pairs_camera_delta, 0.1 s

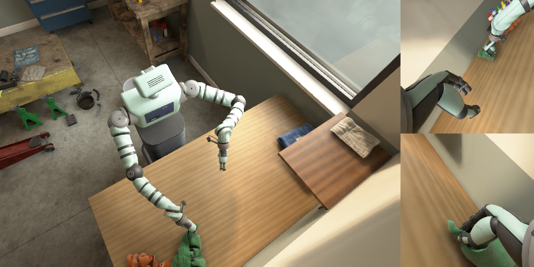R -35 540 1198, 16 60 78, 77 42 -48, 1, tips 12 27 105, 18 40 105, 3 41 106. L 118 179 1213, -1 62 78, -10 -78 62, 34, tips 12 -16 104, 18 -62 106, 3 -63 105. Base. Camera 1342, 3 -48 -88

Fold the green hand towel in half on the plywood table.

R: position x=+0 y=-12 z=-12 rotation rx=-1.5 ry=+2.1 rz=-0.7 grip=-1 thumb thumb_x=+4 thumb_y=+30 thumb_z=-14 index index_x=-2 index_y=-18 index_z=-10 middle middle_x=+1 middle_y=-12 middle_z=-7 | L: position x=+0 y=-1 z=+0 rotation rx=+0.0 ry=+0.1 rz=-0.1 index index_x=+0 index_y=+0 index_z=+0 middle middle_x=+0 middle_y=-1 middle_z=+0 | base forward=+0 left=+0 turn_left=+0.0
